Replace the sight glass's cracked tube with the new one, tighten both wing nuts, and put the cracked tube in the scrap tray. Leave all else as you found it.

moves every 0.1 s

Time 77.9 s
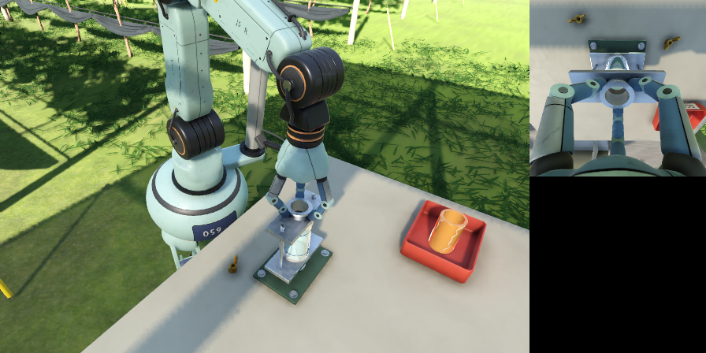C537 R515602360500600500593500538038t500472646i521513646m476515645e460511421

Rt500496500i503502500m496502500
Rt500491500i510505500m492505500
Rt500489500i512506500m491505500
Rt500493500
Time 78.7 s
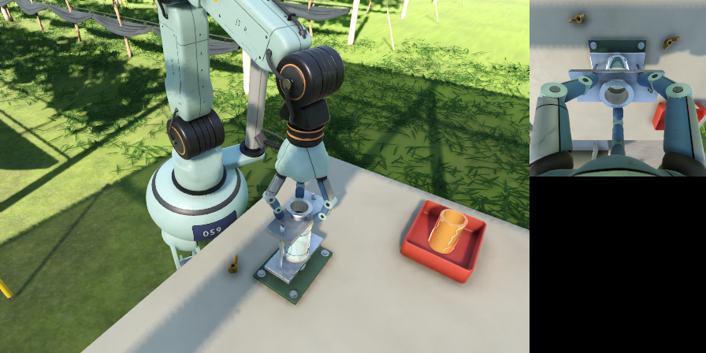C537 R514601360500600500593500538063t500461647i534520647m466520647e460510421

R497479500500502500500
R481482499500513500500
R463490497500525500500
R451498495500532500500
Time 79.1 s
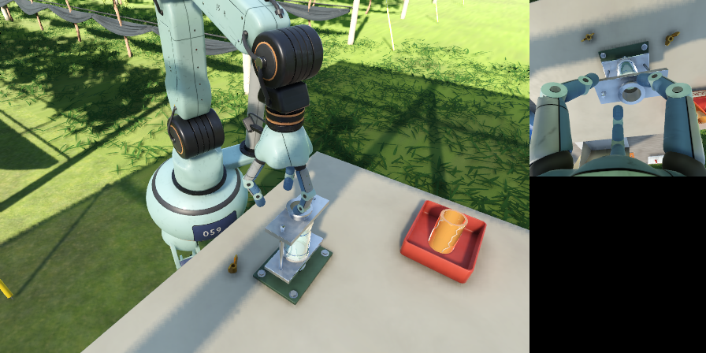C537 R504595359500600500599500513062t500461647i534520647m466520647e456510426

R447506495500536500500
R453522496500532501500
R464538497500525501500
R475550497500518501500
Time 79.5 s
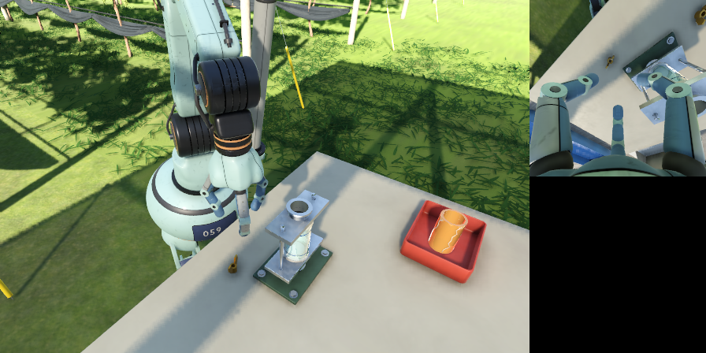C537 R485607357501600500595499469062t500461647i534520647m466520647e456509432

R485553498500511501500
R491554499500506501500
R495551499500503500500
R498539500
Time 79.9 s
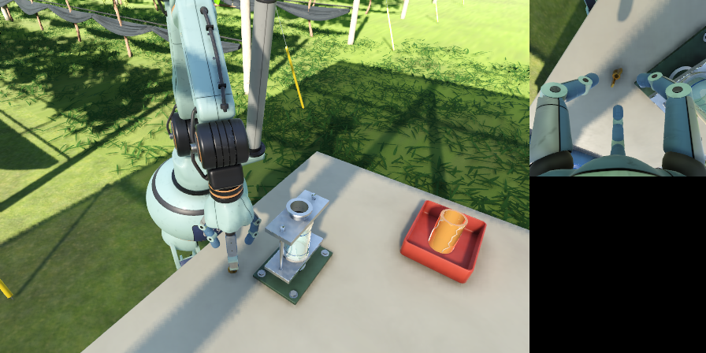C537 R481629356500600501592500461062t500461647i534520647m466520647e461511421

R499526500
R500513500
hold
hold
